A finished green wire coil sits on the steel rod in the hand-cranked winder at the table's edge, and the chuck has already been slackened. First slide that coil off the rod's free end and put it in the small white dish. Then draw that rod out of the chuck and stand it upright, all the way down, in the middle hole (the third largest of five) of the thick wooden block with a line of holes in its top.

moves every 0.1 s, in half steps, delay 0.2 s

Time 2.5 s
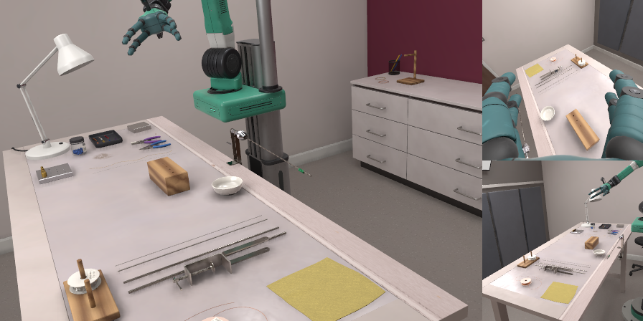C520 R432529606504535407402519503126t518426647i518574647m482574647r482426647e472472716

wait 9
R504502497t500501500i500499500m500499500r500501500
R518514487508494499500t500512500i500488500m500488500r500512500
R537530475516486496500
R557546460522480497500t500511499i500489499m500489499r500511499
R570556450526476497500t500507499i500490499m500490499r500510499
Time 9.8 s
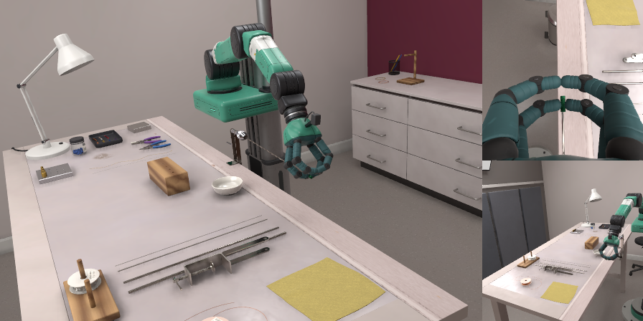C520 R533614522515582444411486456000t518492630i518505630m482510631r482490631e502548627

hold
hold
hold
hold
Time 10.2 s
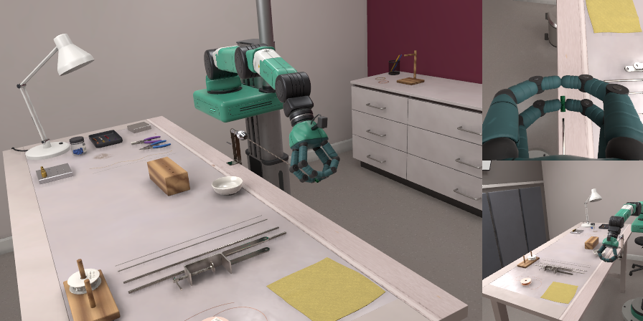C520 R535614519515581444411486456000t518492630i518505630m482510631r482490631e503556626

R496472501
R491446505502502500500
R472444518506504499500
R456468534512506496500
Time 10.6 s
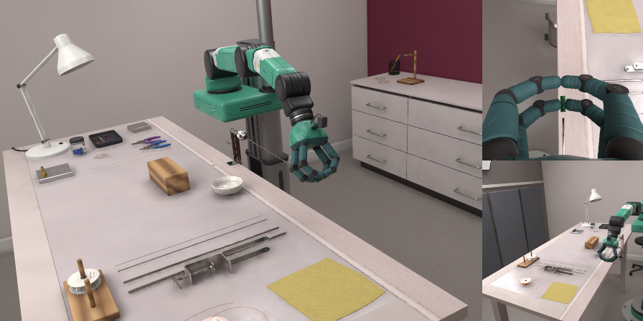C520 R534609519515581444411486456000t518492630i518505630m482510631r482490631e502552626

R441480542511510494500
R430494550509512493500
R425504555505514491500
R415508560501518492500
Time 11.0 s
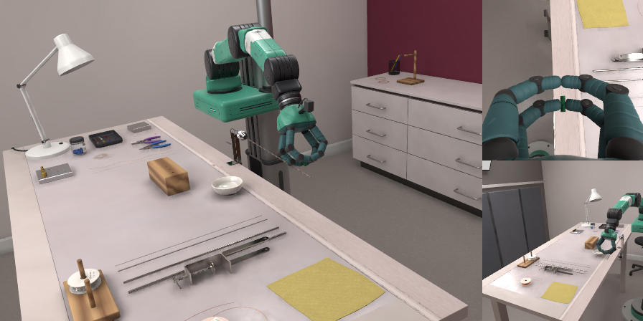C520 R525604526515584448409491460000t518492630i518505630m482510631r482490631e496532631

R410508567499522492500
R409508571497524490500
R405510571493526493500
R404512567491526495500
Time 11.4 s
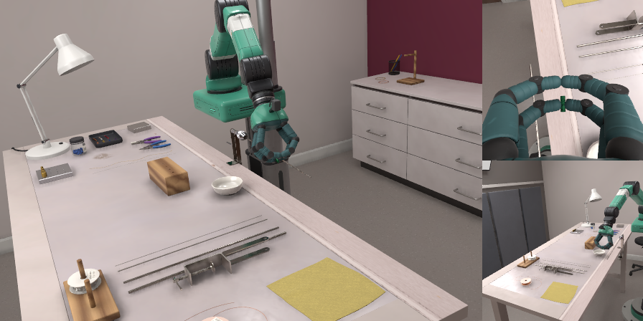C520 R507606539513583446404497473000t518492630i518505630m482510631r482490631e487515639

R408514567490526497500
R414524562492524499500
R417534560492520501500
R434544547494512501500
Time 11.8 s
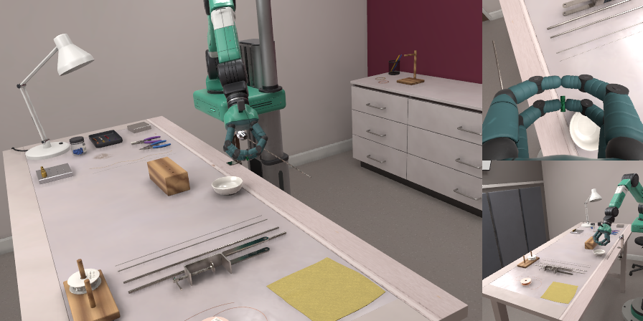C520 R488608552505578438400500491000t518492630i518505630m482510631r482490631e479505645

R454546534
R476534519
hold
hold
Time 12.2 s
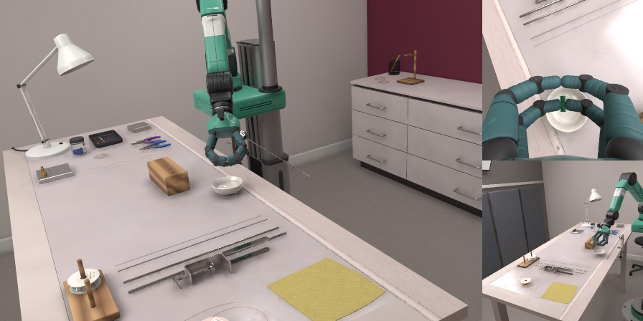C520 R476616561501576435400500498000t518492630i518505630m482510631r482490631e475506644

R500500500
R500502500
R500514500
R500528500
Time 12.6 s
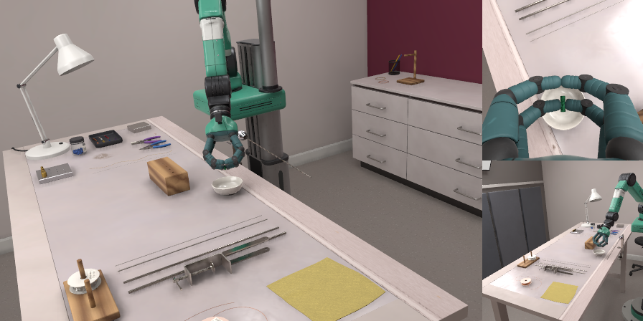C520 R475617562501576436400500498000t518492630i518505630m482510631r482490631e475506644

R500538498
R500540498
R500536500
R500528502
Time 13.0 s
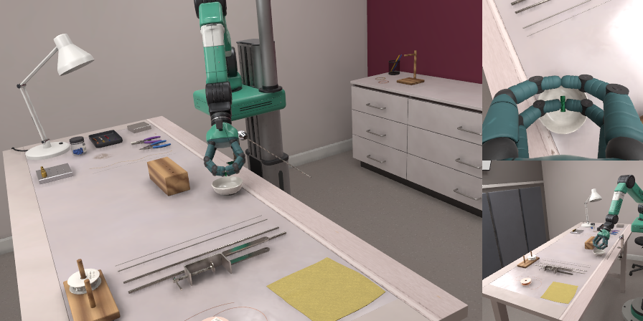C520 R475624561501577436400499498000t518492630i518505630m482510631r482490631e475511640

R500516500
hold
hold
hold
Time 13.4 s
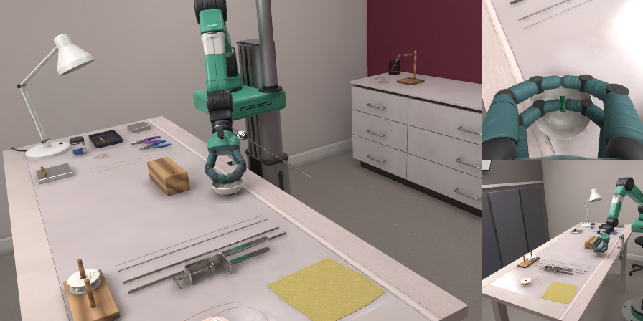C520 R475628561501576436400499498000t518492630i518505630m482510631r482490631e475514638

Rt500499500i500500499m500499499r500501499
Rt500497500i500505500m500502500r500498500
Rt500494500i500508500m500504500r500496500
Ri500508501m500504500r500496500
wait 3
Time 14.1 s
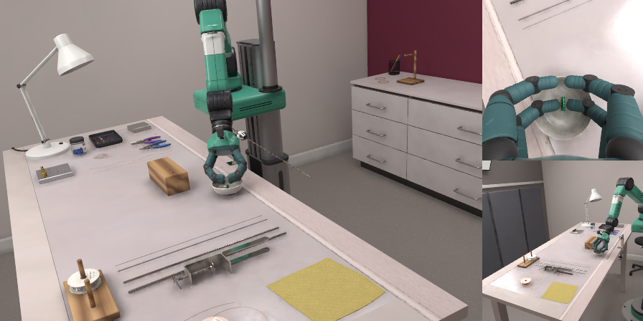C520 R475628561501576436400499498011t518486630i518513630m482514631r482486631e475514638

Ri500501500
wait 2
R500472500t500496500i500504500m500504500r500496500
R500440500
R504408501502500500500
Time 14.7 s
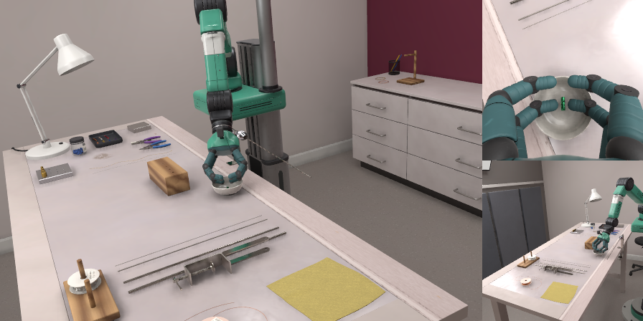C520 R475628561501577436400499498013t518485630i518515631m482514631r482486631e475512639

R509402505506498499500
R511422505508498501500
R513458510510496503500
R518478512512494500500
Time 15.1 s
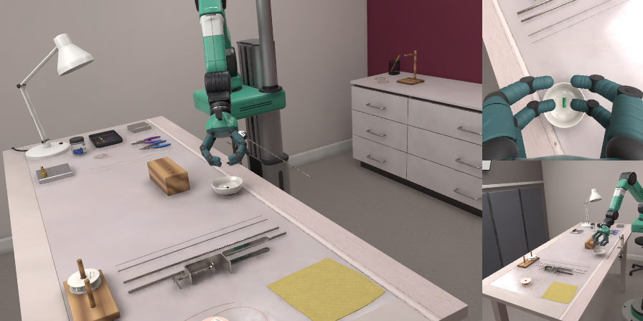C520 R476609562501578437400500498021t518482630i518518631m482518631r482482631e475501649

R514480512510496503500
R508478513511498505500
R512480515513498506500
R525488523520494513500
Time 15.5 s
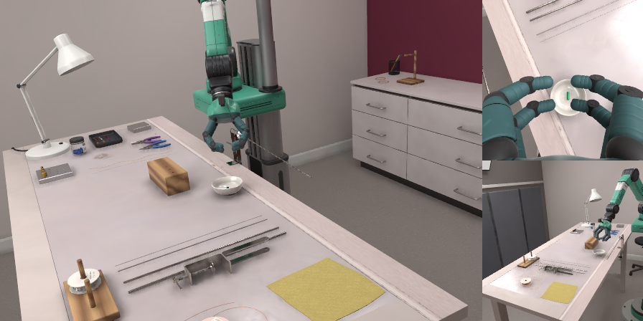C520 R479604565502582443400499495021t518481630i518518631m482518631r482482631e476497653

R539496531527492519500
R541498535530492524500
R541500533526492529500
R539500531523494533500
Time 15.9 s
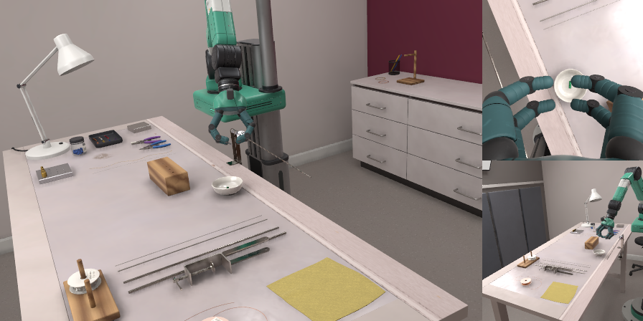C520 R485602570495590457401490490021t518481630i518518631m482518631r482482631e482496654

R539502531519494536500
R536502529515496536500
R534502530513496539500
R532500528509496539500
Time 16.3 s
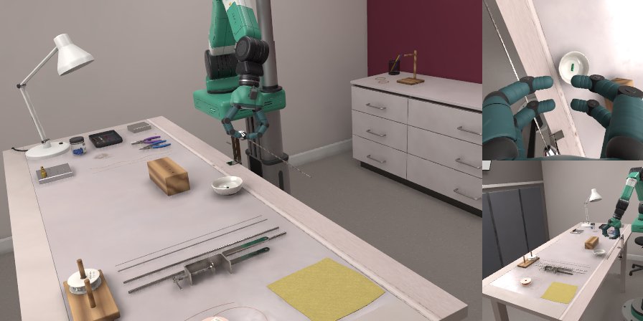C520 R493602578472591471408466481021t518481630i518518631m482518631r482482631e493499654

R532502526505496540500
R530502524501496540500
R530504526501494540500
R528504525499494540500
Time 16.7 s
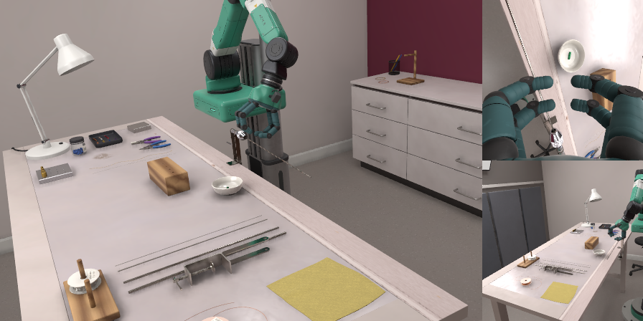C520 R498602583451583474419445477021t518481630i518518631m482518631r482482631e505504653

R528504525497494539500
R525504523495494539500
R523508521493492537500
R514520516493492535500
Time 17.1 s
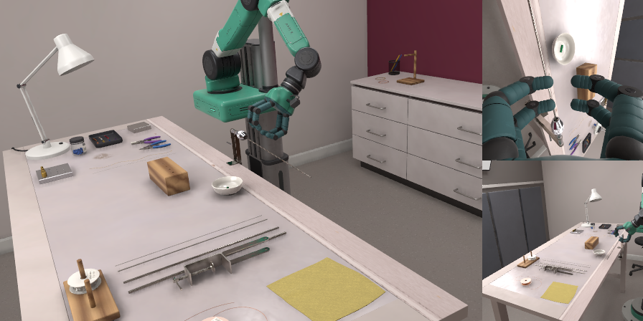C520 R503602588431566470439425475021t518481630i518518631m482518631r482482631e517511654

R501532510492492531500
R482542498494496519500
R468542488499498506500
R464534485
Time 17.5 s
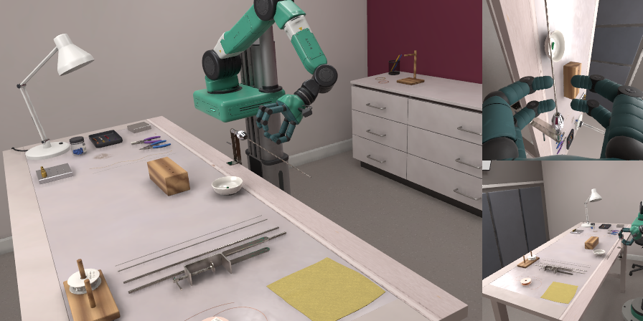C520 R505606591419546463460411477021t518481630i518518631m482518631r482482631e525520651

R470522488
R485510494
hold
hold
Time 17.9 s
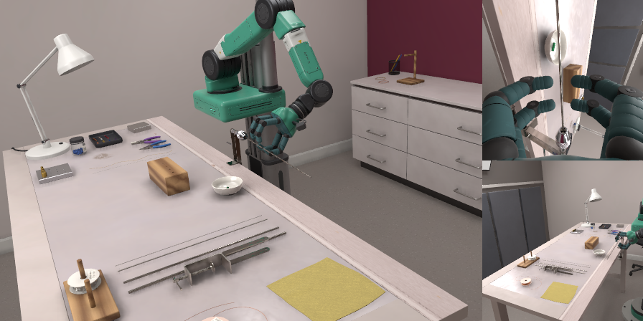C520 R498613588419545463461411476021t518481630i518518631m482518631r482482631e523523648

R500500498t500506500i500495500m500495500r500505500
R500500498500500502500
Ri500495500m500495500r500505500
Rt500503500i500495500m500495500r500505500
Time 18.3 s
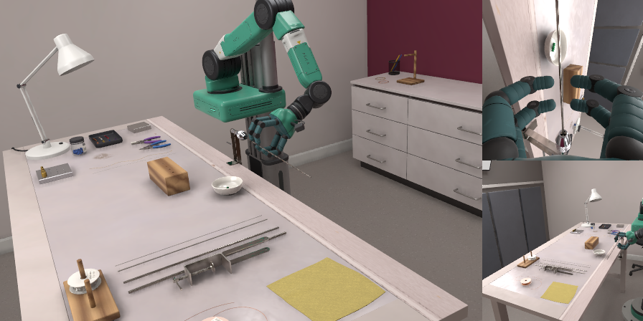C520 R498613588419545463461411476014t518486630i518515631m482515631r482485631e523523648

Rt500502500i500495500m500495500r500505500
Rt500503500i500495500m500495500r500505500
Rt500503500i500495500m500495500r500505500
Rt500504500i500495500m500495500r500501500
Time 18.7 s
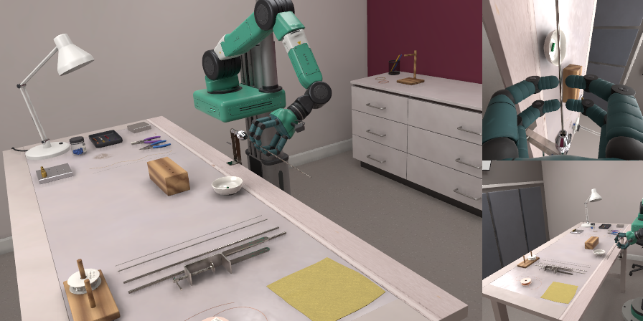C520 R498613588419545463462411476005t518489631i518510631m482510631r482490631e523524648

Rt500504500i500495500m500495500
Rt500504500r500499499
Rt500500499i500498498m500498498r500504498
Ri500498498m500498498
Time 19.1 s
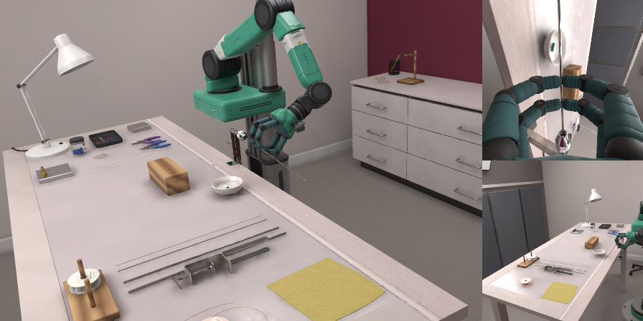C520 R498613588419545463462411476000t518492631i518506632m482506632r482490631e523524648

R498502500
hold
hold
hold
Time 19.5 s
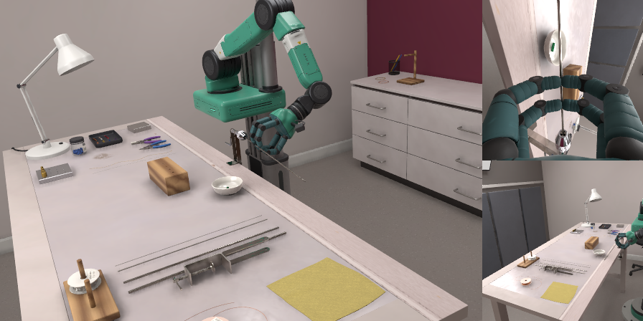C520 R498613588419545463462411476000t518492630i518506631m482506631r482492630e523524648

R502496502t500501499i500497498m500497498r500504498
R504492503t500503499i500495497m500495497r500506497
R504492501
Rt500503499i500494497m500495497r500507497
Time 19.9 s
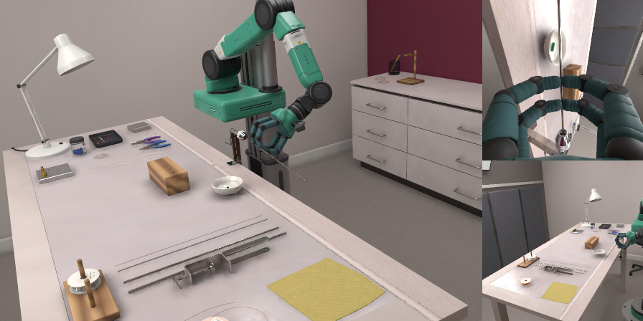C520 R498612588419545463462411476000t518492630i518506631m482505630r482492631e523523648

R500498500502500500500t500503498i500493496m500494496r500508496
Rt500504497i500492495m500493495r500509495
R500498500
hold
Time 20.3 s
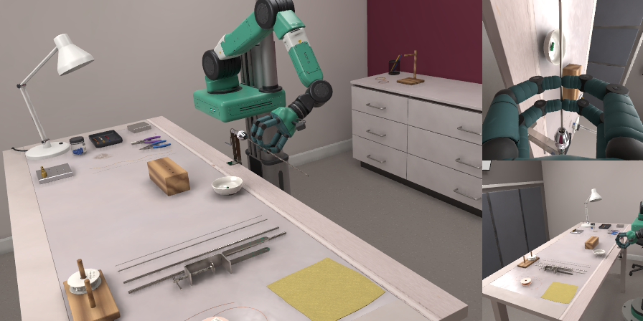C520 R499612588419545463461411476000t518492630i518506631m482505630r482491631e523523648

hold
R508500485
R516500468
R522500455
R522498451
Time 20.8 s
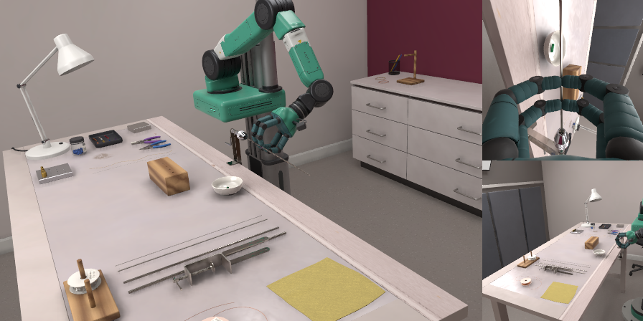C520 R500612585419545463461411476000t518492630i518506631m482505630r482491631e524525647

R513482446503496496500
R501470445505492491500
R489476465510488483500
R485490490513484474500
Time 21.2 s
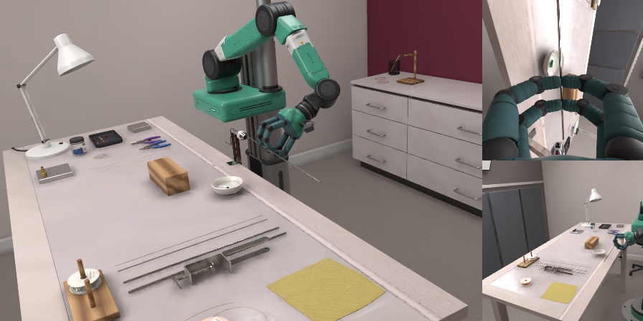C520 R503608574421548463459413473000t518492630i518505631m482506630r482492631e522527645

R482496504514482470500
R479494507512482466500
R475492507507484465500
R473488508505486465500
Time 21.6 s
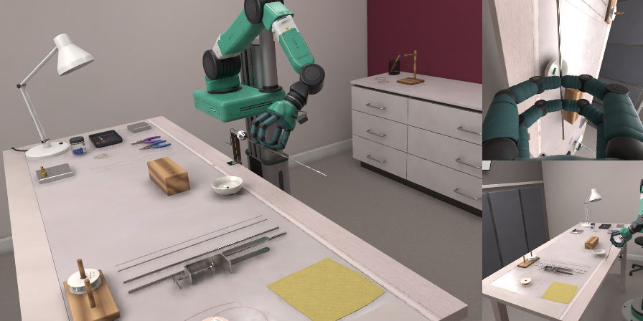C520 R500607573437566459447425460000t518492630i518505631m482506630r482492631e513515648

R471484506503486463500
R468482504501488464500
R464480505499488462500
R460478505495490462500
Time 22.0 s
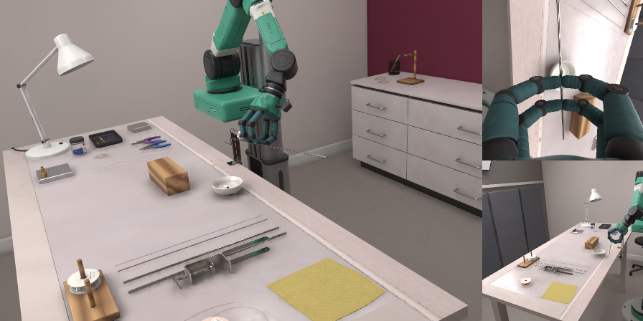C520 R494604575463582455433444452000t518492630i518505631m482506630r482492631e500502653

R456476506493492463500
R454476506491494463500
R450476505487494463500
R448476507483496464500
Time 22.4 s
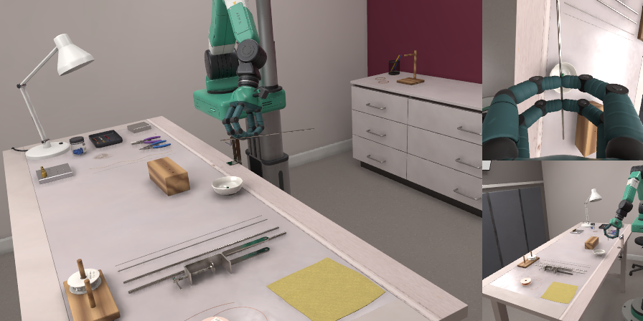C520 R486600576488585449423460451000t518492630i518505631m482506630r482492631e486493659

R447478509481496466500
R443478510479498466500
R441480510478500469500
R439478510476502469500
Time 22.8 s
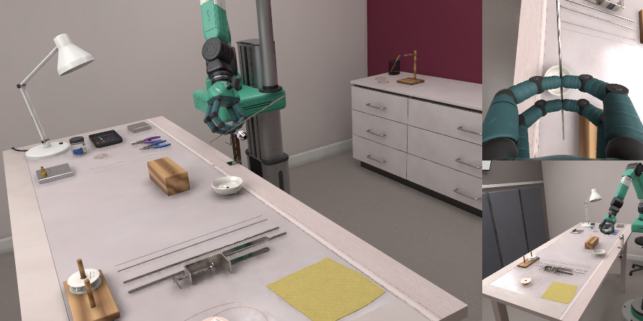C520 R476595577508579439416472453000t518492630i518505631m482506630r482492631e473488664

R439482512476504471500
R437484513474506471500
R437486514472506473500
R436486517470508476500
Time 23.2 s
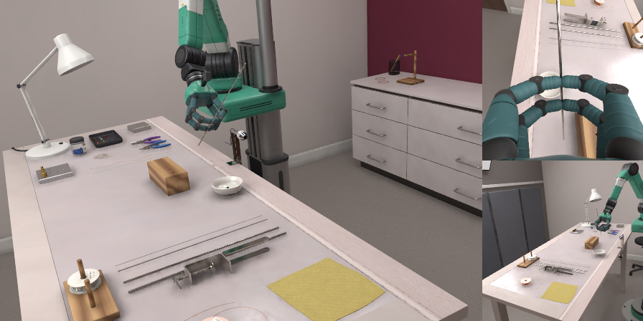C520 R462590579522562424410484460000t518492630i518505631m482506630r482492631e461488666

R438490518471510478500
R438492518469512478500
R438494520469512480500
R440494520469512482500
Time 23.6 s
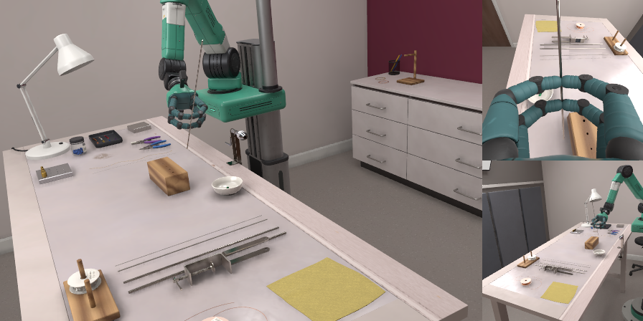C520 R451588582524543413406490469000t518492630i518505631m482506630r482492631e448492665

R443496524467514482500t500505497i500493496m500492495r500509495
R445500524466516484500
R447508523468516486500
R453514523468516488500
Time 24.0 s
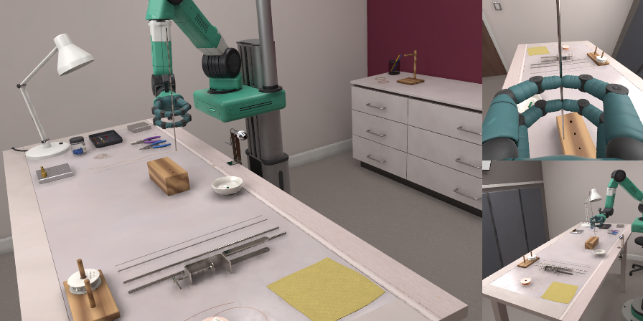C520 R438586587519519404402497480000t518492630i518506631m482506631r482492631e435500661

R462526519475514491500
R478536513483510496500
R491526507
R496512503
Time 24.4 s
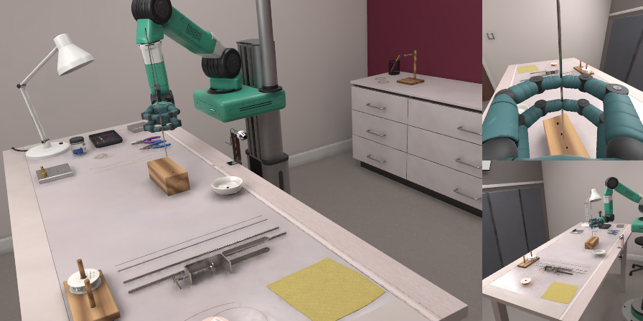C520 R430590591510501401401500490000t518492630i518506631m482506631r482492631e425514655

hold
hold
hold
hold
R500504500
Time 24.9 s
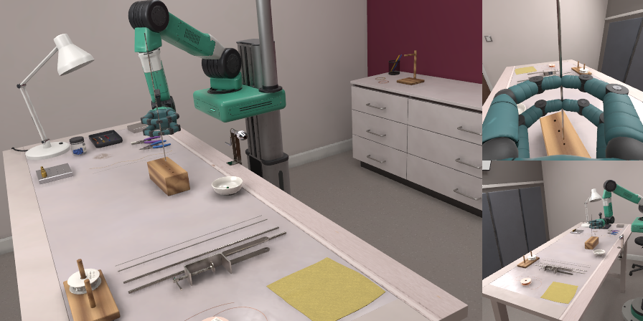C520 R429592591510500400400500490000t518492630i518506631m482506631r482492631e423516654

R498510500
R498514500
R498514500
R500512500
R500510500
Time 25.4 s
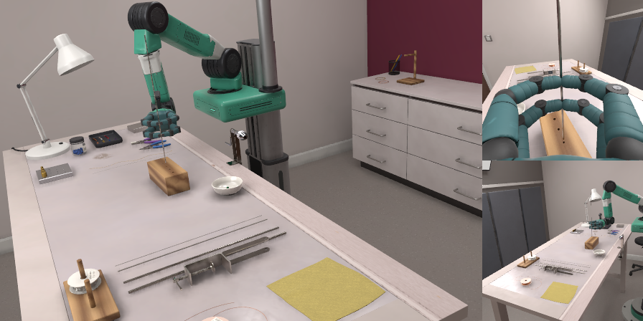C520 R429594591510500400400500490000t518492630i518506631m482506631r482492631e422519653

R502508498
R501506496
R501504496
R500504498
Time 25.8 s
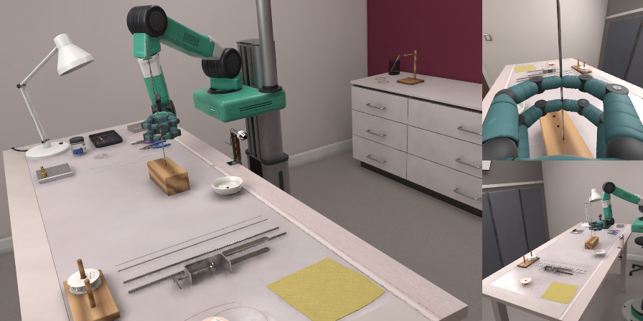C520 R429596591510500400400500490000t518492630i518506631m482506631r482492631e422521651

R500508500
R500512500
R500514500
hold
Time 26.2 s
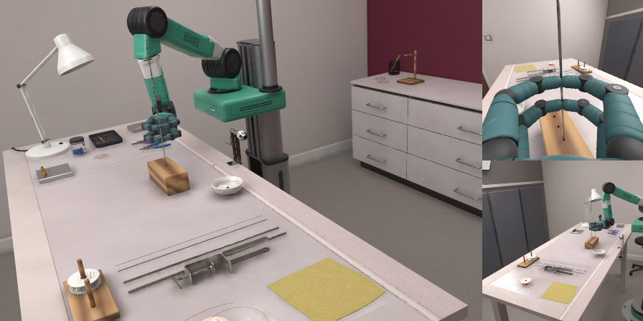C520 R429596591510500400400500490000t518492630i518506631m482506631r482492630e422522651

hold
R500498500
hold
hold
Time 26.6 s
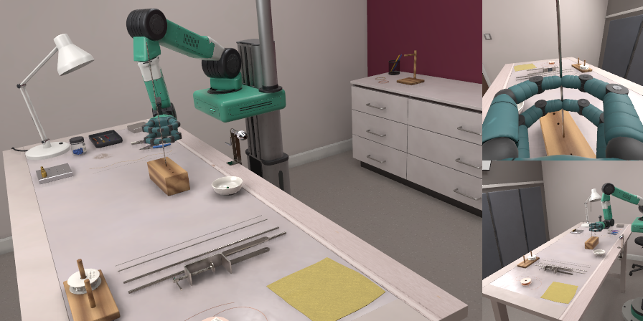C520 R429598591510500400400500490000t518492630i518506631m482506630r482492630e421522651

R500518500
R500536500
R500546500498500498500
R500542500
R500534500
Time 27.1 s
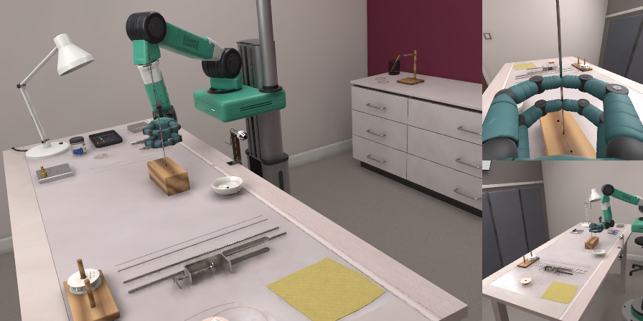C520 R429603591510500400400500490000t518492630i518506631m482506630r482492630e419529648

R500522498
R500512498
hold
hold
